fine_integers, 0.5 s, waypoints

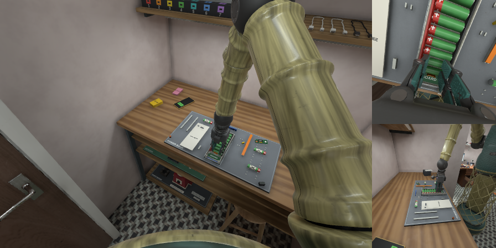R 715 -222 54, 5 -3 -100, -57 -82 0, 32. Base. Camera 129 -5 798, 72 -5 -69, -7 -100 0
71522,-22243,5352,29785,-9363,847,3150,0,0,0

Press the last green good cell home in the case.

71546,-22266,5219,29779,-9368,920,3102,2,0,-2
